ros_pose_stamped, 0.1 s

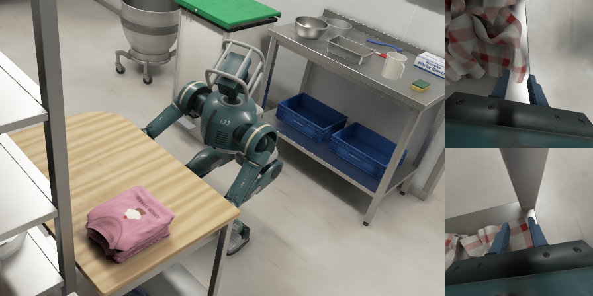R 482 -187 333, 0 -57 -82, -100 1 0, 36. L 467 42 331, -1 -11 -99, -94 33 -3, 35. Base. Camera 1383 1145 1892, -62 -53 -58, -71 68 14
right_pose: {position: {x: 0.4817, y: -0.1870, z: 0.3333}, orientation: {x: 0.671, y: -0.679, z: 0.210, w: 0.211}}
right_gripper: {position: 0.0364}
left_pose: {position: {x: 0.4673, y: 0.0416, z: 0.3311}, orientation: {x: 0.576, y: -0.816, z: 0.042, w: 0.034}}
left_gripper: {position: 0.0349}
base: {forward: 0.0000, left: 0.0000, turn_left: 0.000}

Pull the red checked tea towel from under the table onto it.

right_pose: {position: {x: 0.4845, y: -0.1884, z: 0.3275}, orientation: {x: 0.671, y: -0.679, z: 0.211, w: 0.210}}
left_pose: {position: {x: 0.4698, y: 0.0408, z: 0.3267}, orientation: {x: 0.569, y: -0.820, z: 0.043, w: 0.030}}
base: {forward: 0.0002, left: 0.0000, turn_left: 0.000}
